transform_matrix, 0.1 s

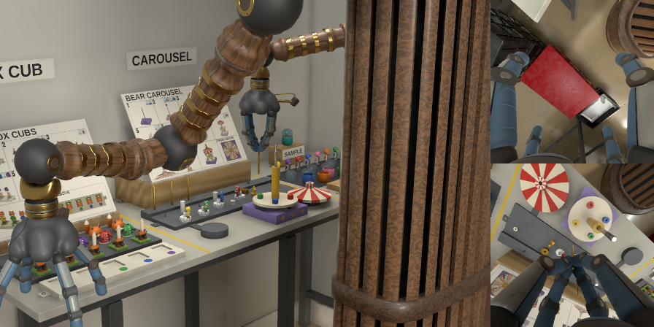R 645 -238 1006, 1 0 -100, 8 100 0, 0, tips 0 -9 179, 11 -1 179, 0 10 180, -9 0 179. L 249 653 901, 0 0 -100, 0 -100 0, 195, tips 0 110 179, 110 0 179, 0 -110 179, -110 0 179. Base. Camera -886 1140 1487, 73 -63 -25, -65 -76 0
right matrix: -0.997 0.080 0.014 0.645 0.080 0.997 0.002 -0.238 -0.014 0.003 -1.000 1.006; gripper: 0.000; thumb: 0.000 -0.009 0.179; index: 0.011 -0.001 0.179; middle: 0.000 0.010 0.180; ring: -0.009 0.000 0.179
left matrix: 1.000 0.000 -0.002 0.249 0.000 -1.000 0.000 0.653 -0.002 0.000 -1.000 0.901; gripper: 0.195; thumb: 0.000 0.110 0.179; index: 0.110 0.000 0.179; middle: 0.000 -0.110 0.179; ring: -0.110 0.000 0.179
base: 0.000 0.000 0.000

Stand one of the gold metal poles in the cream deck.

right matrix: -0.999 -0.041 0.000 0.612 -0.041 0.999 0.002 -0.259 0.000 0.002 -1.000 1.012; thumb: 0.000 0.003 0.172; index: -0.007 0.000 0.168; middle: 0.000 -0.010 0.167; ring: 0.010 0.000 0.168
left matrix: 1.000 0.000 -0.002 0.249 0.000 -1.000 0.002 0.653 -0.002 -0.002 -1.000 0.901
